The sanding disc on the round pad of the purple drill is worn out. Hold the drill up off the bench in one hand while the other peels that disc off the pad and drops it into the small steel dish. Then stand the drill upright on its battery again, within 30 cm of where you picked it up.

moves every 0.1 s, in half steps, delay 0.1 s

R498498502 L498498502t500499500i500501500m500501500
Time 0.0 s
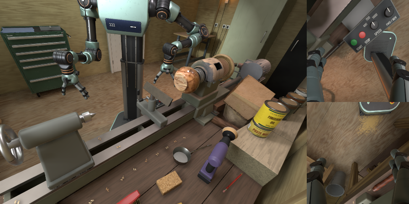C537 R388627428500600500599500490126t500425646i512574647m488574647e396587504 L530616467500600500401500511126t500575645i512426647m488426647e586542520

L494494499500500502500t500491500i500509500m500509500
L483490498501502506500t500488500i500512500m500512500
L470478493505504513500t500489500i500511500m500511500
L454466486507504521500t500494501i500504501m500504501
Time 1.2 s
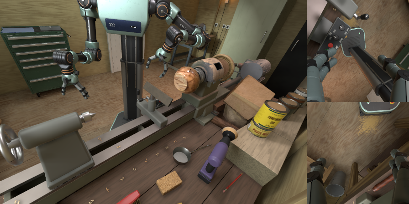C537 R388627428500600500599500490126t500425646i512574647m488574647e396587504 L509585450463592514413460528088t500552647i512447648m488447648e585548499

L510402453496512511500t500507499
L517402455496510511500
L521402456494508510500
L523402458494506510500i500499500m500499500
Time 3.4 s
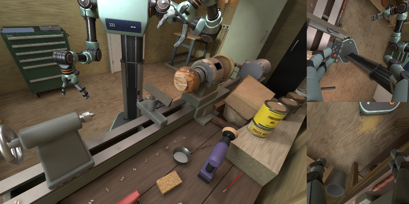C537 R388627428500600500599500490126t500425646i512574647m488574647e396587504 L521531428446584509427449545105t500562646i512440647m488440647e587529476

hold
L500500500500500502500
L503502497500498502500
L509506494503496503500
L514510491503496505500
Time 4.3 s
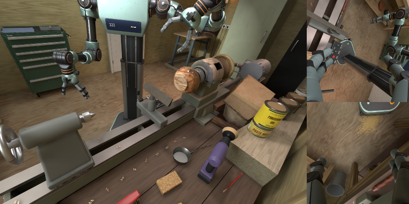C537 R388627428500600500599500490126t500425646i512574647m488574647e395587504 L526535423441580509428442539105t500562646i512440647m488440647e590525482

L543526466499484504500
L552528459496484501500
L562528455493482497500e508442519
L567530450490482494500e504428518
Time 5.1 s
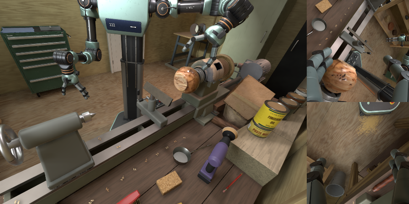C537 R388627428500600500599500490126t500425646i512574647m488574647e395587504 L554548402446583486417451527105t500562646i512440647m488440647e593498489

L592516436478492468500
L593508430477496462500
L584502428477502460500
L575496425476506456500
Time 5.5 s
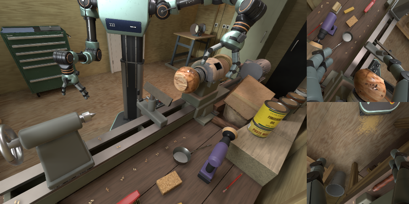C537 R388627428500600500599500490126t500425646i512574647m488574647e395587504 L575552387468590471407477530105t500562646i512440647m488440647e588483483

L565492424478510456500
L554486422478514456500
L542484421480518455500
L526484424482518459500
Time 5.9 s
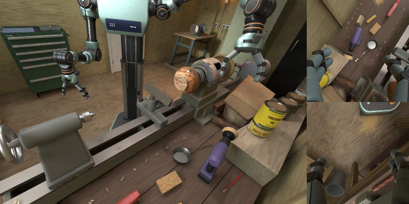C537 R388627427500600500599500490126t500425646i512574647m488574647e396587504 L589550369494591458409512539105t500562646i512440647m488440647e578473470

L514484425483520463500
L503486430484520465500
L494488436487520468500
L489490443488518472500
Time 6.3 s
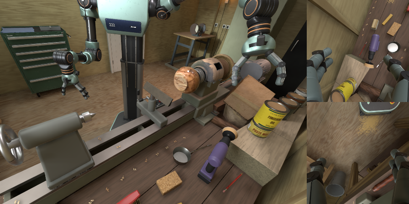C537 R388627427500600500599500490126t500425646i512574647m488574647e396587504 L592548353511585448422540549105t500562646i512440647m488440647e568471457

L485492452489516478500
L485494462492514481500
L486496474495510487500
L489496486496506493500
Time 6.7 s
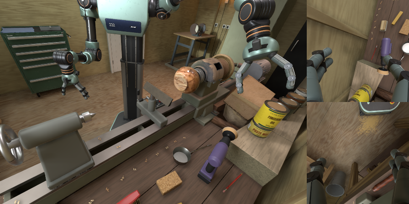C537 R388627427500600500599500490126t500425646i512574647m488574647e396587505 L590547342518579442436554554105t500562646i512440647m488440647e561472450

L495496495
hold
hold
L497496505500500498500
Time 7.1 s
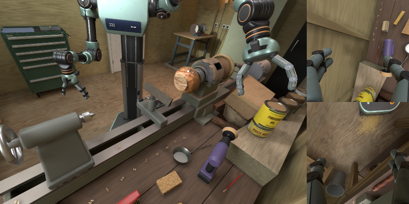C537 R388627428500600500599500490126t500425646i512574647m488574647e396587505 L589547340518578440438556555105t500562646i512440647m488440647e559473448

hold
R498500502 L497498503
R498506502e500508498 L497506505e499512496
R498516502e500518498 L499516504e500522498
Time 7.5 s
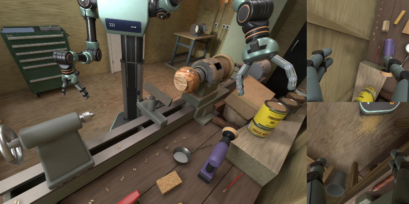C537 R388627428500600500599500490126t500425646i512574647m488574647e396587505 L589547340519578440438557555105t500562646i512440647m488440647e559472448

R498526502e499530496 L499524504e500532498
R498534502e499536496 L498532502e497540497
R498542500e500540498 L497540503e497544497
R498550500e500542500 L497548503e499548494
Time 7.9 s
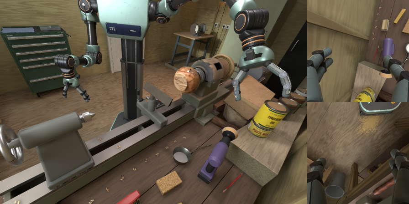C537 R388634428500600500599500490126t500425646i512574647m488574647e396593505 L589554341519578440438557555105t500562646i512440647m488440647e559478448

R498550502e500542500 L497548503e499548494
R498544502e500542500 L497542505e499546496
R498540502e500542498 L499538504e500544498
R498540502e500542498 L499538504e500546498
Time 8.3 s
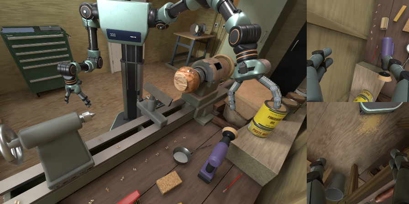C537 R388644428500600500599500490126t500425646i512574647m488574647e396602505 L589564340519578440438557555105t500562646i512440647m488440647e559488447

R498540502e500542498 L497540505e497546497
R498542502e500542498 L497540503e497546497
R498542502e500542498 L497538503e497546497
R498542502e500542498 L498540502e497546497
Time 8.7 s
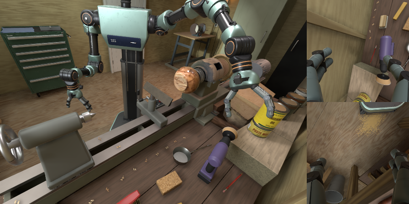C537 R388653428500600500599500490126t500425646i512574647m488574647e396611505 L589573340519578440438557555105t500562646i512440647m488440647e559497447

R498540500e499542496 L499538504e500544498
R500542500e500542498 L499540504e500544498
R500540502e500542498 L497538503e498544498
R498540502e500542498 L497540503e497546497
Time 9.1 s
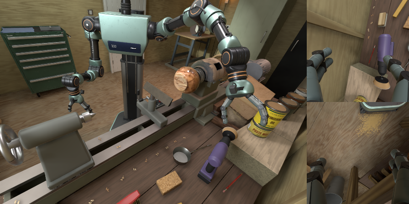C537 R388663427500600500599500490126t500425646i512574647m488574647e396620505 L589583341519578440438557555105t500562646i512440647m488440647e559506447

R498540502e500542498 L497536503e498544498
R498540502e500542498 L499538504e500544498
R498542502e500542498 L499538504e500546498
R498542502e500542498 L499540504e499546496
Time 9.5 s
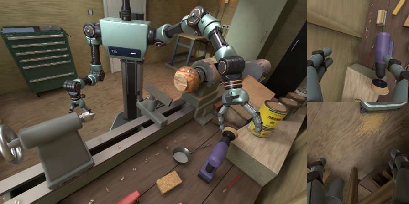C537 R388671428500600500599500490126t500425646i512574647m488574647e396629505 L589591341519578440438557555105t500562646i512440647m488440647e559515447

R498540500e500542498 L497538503e497544497
R500540500e500542498 L497538503e497544497
R500540502e500542498 L497538503e497546497
R498540502e500542498 L498538502e500546498
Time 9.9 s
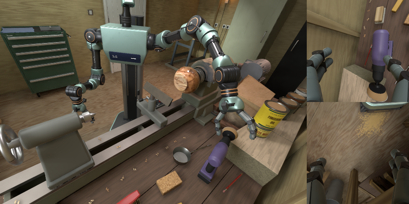C537 R388680428500600500599500490126t500425646i512574647m488574647e396638505 L589600341519578440438557555105t500562646i512440647m488440647e559524447

R498540502e500542498 L498538502e499546496
R498540500e500542498 L498538502e500544498
R500532500e499540496 L498530502e498540500
R498524502e499536496 L498522502e498534500
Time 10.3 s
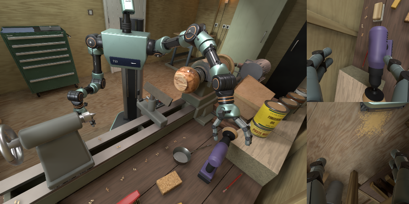C537 R388689428500600500599500490126t500425646i512574647m488574647e396647505 L589609341519578440438557555105t500562646i512440647m488440647e559533447

R498514502e499524496 L497512503e498522500
hold
hold
hold
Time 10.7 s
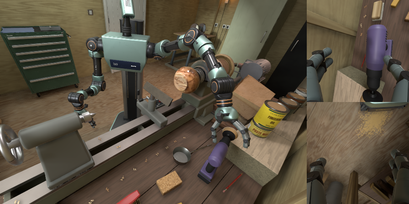C537 R388692428500600500599500490126t500425646i512574647m488574647e395652504 L589612341519578440438557555105t500562646i512440647m488440647e559537448

hold
L497504505t500494500i500504500m500504500
L495512507
L490524510i500504500m500504500
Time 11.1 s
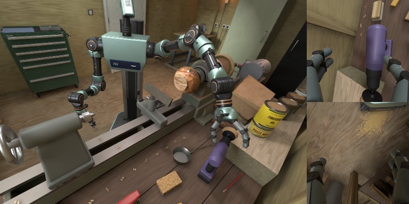C537 R388692428500600500599500490126t500425646i512574647m488574647e395652504 L589612341519578440438557555101t500559646i512441647m488441647e559537448

L487534513500502500500i500504500m500504500
L485542516t500499500i500504500m500504500
L485544516t500499500i500504500m500504500
L488540509t500498500i500504500m500504500
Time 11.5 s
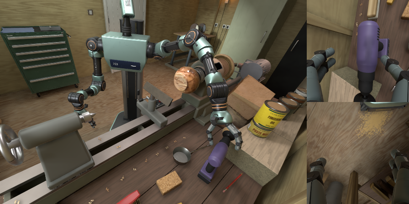C537 R388692428500600500599500490126t500425646i512574647m488574647e395652504 L586620343518578440439556555093t500556646i512446647m488446647e560538448

L492532502t500497500i500504500m500504500
L497528497t500496500i500504500m500504500
L500524492i500504500m500504500
L502520489t500497500i500505500m500505500
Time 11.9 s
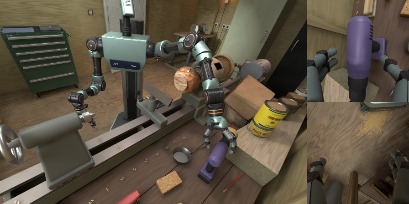C537 R388692428500600500599500490126t500425646i512574647m488574647e396652504 L585628342518578440439556555085t500552646i512450647m488450647e559542445

L500516492t500497500i500505500m500505500
L501510496t500497500i500505500m500505500
L500504500t500496500i500505500m500505500
Lt500496500i500505500m500505500
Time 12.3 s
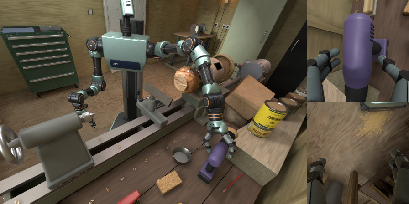C537 R388692428500600500599500490126t500425646i512574647m488574647e395652504 L586632340518578440439556555076t500549646i512456647m488456647e557545442

Lt500496500i500505500m500505500
Lt500496500i500505500m500505500
Li500505500m500505500
Lt500495500i500505500m500505500
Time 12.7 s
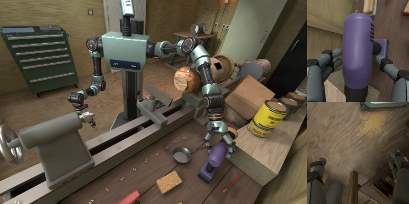C537 R388692428500600500599500490126t500425646i512574647m488574647e396652504 L586632340518578440439556555066t500544646i512462647m488462647e557546442

Lt500495500i500505500m500505500
Lt500495500i500505500m500505500
Lt500495500i500505500m500505500
Lt500495500i500500499m500505500
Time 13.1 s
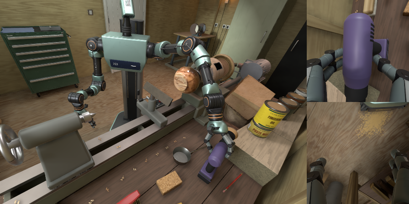C537 R388692428500600500599500490126t500425646i512574647m488574647e395652504 L586632340518578440439556555056t500539646i512466647m488467647e557546442

Lt500495500m500505500
Lt500495500m500501500
Lt500495500
Lt500495500i500500501
Lt500495499i500503500m500505499
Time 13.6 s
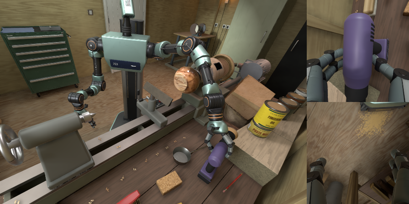C537 R388692428500600500599500490126t500425646i512574647m488574647e395652504 L586632340518578440439556555048t500532646i512465646m488469647e557546442

R500494502 L498492502t500484495i500513498m500515496
R500486502e500486498 L498484502t500474491i500521495m500524493e500490498
R498476500e500474498 L498472502t500471489i500523494m500526492e500478498
R498466502e500462498 L497456503498500500500t500469488i500523494m500525492e500466498
R497458505e500460498 L497440503i500521494e498458500
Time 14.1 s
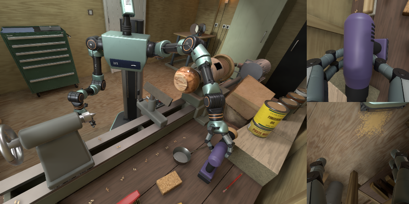C537 R388689427500600500599500490126t500425646i512574647m488574647e396650504 L586631340518579441438556556044t500532646i512469646m488472646e557544442

R497448505e499456496 L495424505e501448504
R497446503e499456494 L495424507e501446506
R498452502e501456494 L495434507e498452502
R498458502e501458496 L497448505e498460498
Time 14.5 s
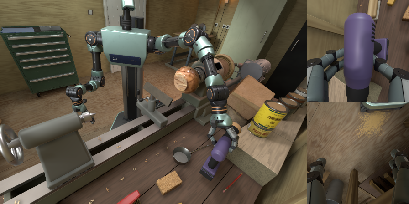C537 R388679428500600500599500490126t500425646i512574647m488574647e395641504 L586619340518578440438556555044t500532645i512469646m488473646e557533443

R498458502e502458498 L497448505e498460498
R498458502e501458496 L497446505e498460498
R497458503e500456498 L495446507e498458498
R497458505e500456498 L495446507e498458498
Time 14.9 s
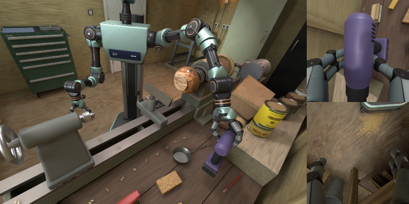C537 R388670427500600500599500490126t500425646i512574647m488574647e395632504 L586610340518578440438556555044t500532645i512469646m488473646e557524443

R497454505e501456496 L495444507e498456498
R498456502e501458496 L495446507e498458498
R498456502e501458496 L495446507e498458498
R498458502e501456496 L495446507e498460498
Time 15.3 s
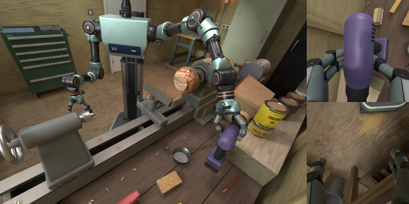C537 R388661427500600500599500490126t500425646i512574647m488574647e395623504 L586601340518578440438556555044t500532645i512469646m488473646e557515443

R497456503e501458496 L495444507e498458498
R497458505e499458496 L495448507e498460498
R497456505e499458496 L495446507e498460498
R497460505e502458498 L495450507e497462497
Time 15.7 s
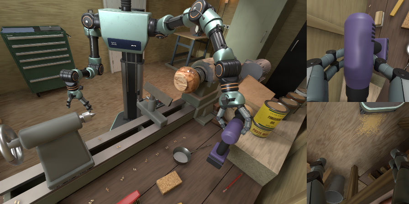C537 R388652427500600500599500490126t500425646i512574647m488574647e395614504 L586592340518578440438556555044t500532645i512469646m488473646e558506443

R497460503e501458496 L495450507e497462497
R498458502e501458496 L495446507e498460498
R498458502e501458496 L495446507e498460498
R497456503e501456496 L495446507e498460498
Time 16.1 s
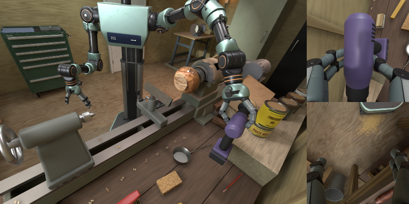C537 R388644427500600500599500490126t500425646i512574647m488574647e395606504 L586584340518578440438556555044t500532646i512469646m488473646e558498443

R497456505e499458496 L495446507e498460498
R497458505e501458496 L495448507e498460498
R497462505e502458498 L495450507e497462497
R497466505e502456498 L495456507e497464495
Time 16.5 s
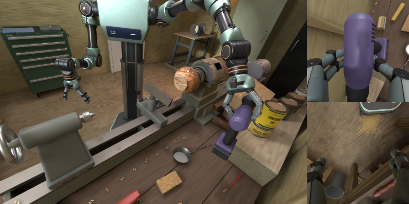C537 R388635427500600500599500490126t500425646i512574647m488574647e395597504 L586575340518578440438556555044t500532645i512469646m488473646e557489443

R497474503e502464498 L495462507e497470495
R498484502e502478498 L495474507e496488493
hold
L495486507
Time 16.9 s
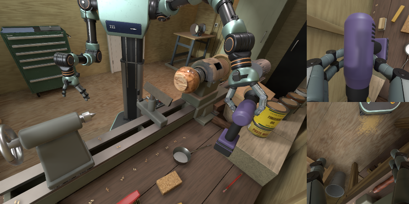C537 R388630427500600500599500490126t500425646i512574647m488574647e395590505 L586570340518578440438556555044t500532645i512469646m488473646e557483442

R497496505
hold
hold
L496478517500504498500
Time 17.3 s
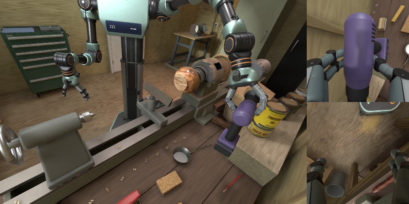C537 R388629427500600500599500490126t500425646i512574647m488574647e395590505 L586570340518578440438556555044t500532645i512469646m488473646e557483442

L498470529502508498500
L500458545504512499500
L499448560506518499500
L494438573504524499500
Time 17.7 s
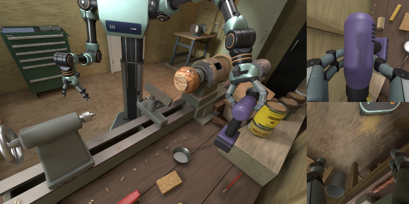C537 R388629427500600500599500490126t500425646i512574647m488574647e395590505 L587566344515579440442556559044t500532646i512469646m488473646e561479447

L486434581504530499500
L476432583502532502500
R497498503 L469432579503532503500
L463438574501532504500
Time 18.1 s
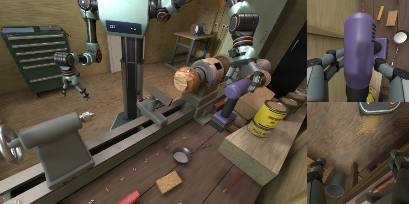C537 R388629428500600500599500490126t500425646i512574647m488574647e395590505 L585556359503580440455554571044t500532646i512469646m488473646e576475467

L460442568501532504500
L462448558499528504500
L465456545499522504500
L473468533498516502500
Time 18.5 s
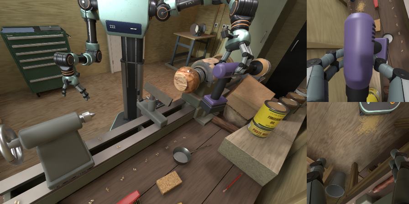C537 R388629427500600500599500490126t500425646i512574647m488574647e395590505 L577546371488580441470554579044t500532645i512469646m488473646e589485485

L479476523500510500500
L487482515500506500500
hold
hold
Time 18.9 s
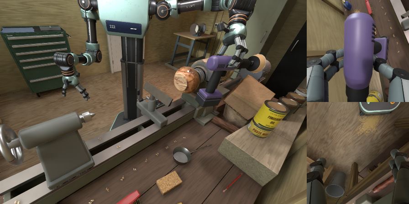C537 R388629427500600500599500490126t500425646i512574647m488574647e395590504 L573542375482579442476554581044t500532645i512469646m488473646e592492489

hold
hold
L500488510
L503486512500502500500
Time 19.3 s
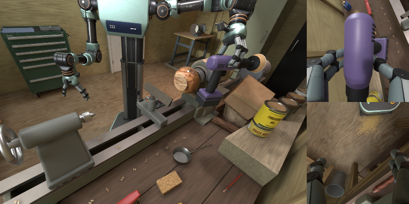C537 R388629427500600500599500490126t500425646i512574647m488574647e395590504 L573542375481579442477554581044t500532646i512469646m488473646e592493489

L505484513498504498500
L507484515498506498500
L505484515497508497500
L503484514497510497500e504562501
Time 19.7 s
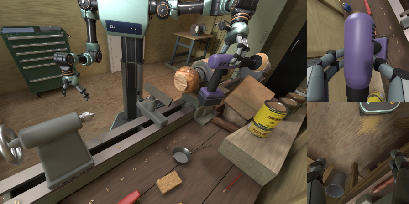C537 R388629427500600500599500490126t500425646i512574647m488574647e395590505 L575541376480579442480555581044t500532645i512469646m488473646e593499490

L498484511495512497500e502576491
L492486508495514497500e496576482
L485486505495516497500e489578472
L478482501495516497500e483576461
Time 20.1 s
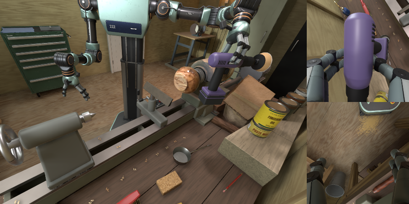C537 R388629427500600500599500490126t500425646i512574647m488574647e395590505 L575540376476578442488557581044t500532645i512469646m488473646e594513489

L470480496497516495500t500468487i500520495m500522493e475572454
L464478494497516495500e470566447
L463474492495516497500
L463474492497514497500
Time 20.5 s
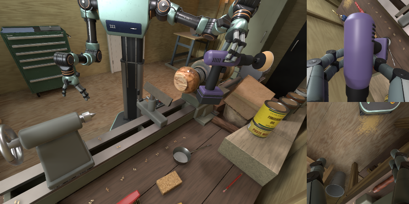C537 R388629427500600500599500490126t500425646i512574647m488574647e395589505 L569538374471577443499560580044t500532645i512469646m488473647e590527480

L466474493497512497500
L470476496497510497500
L478478501497508497500
L487482505
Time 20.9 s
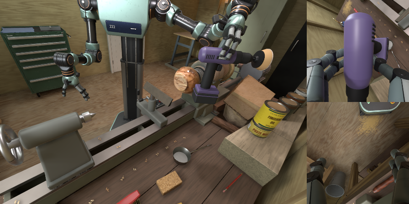C537 R388629427500600500599500490126t500425646i512574647m488574647e395590505 L563535371468577444508561579044t500532645i512469646m488472647e584535471

hold
hold
hold
hold
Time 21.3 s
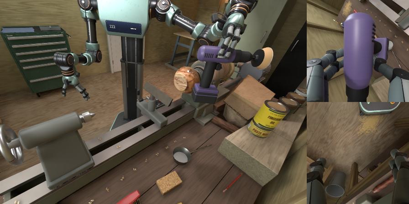C537 R388629427500600500599500490126t500425646i512574647m488574647e395590505 L562534371468576444509561579044t500532645i512469646m488473647e582535469

hold
L494488510
hold
hold
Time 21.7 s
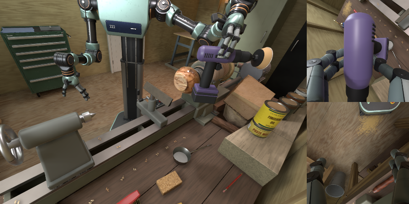C537 R388629427500600500599500490126t500425646i512574647m488574647e395590505 L562534371468576444509561579044t500532645i512469646m488473647e582535469

hold
R502498500500502498500t500506500i500494500m500494500 L495490505
R507496496499504494500t500512500i500488500m500488500 L490494502500498500500
R516494488500508490500t500511500i500489500m500489500 L481498496500496500500
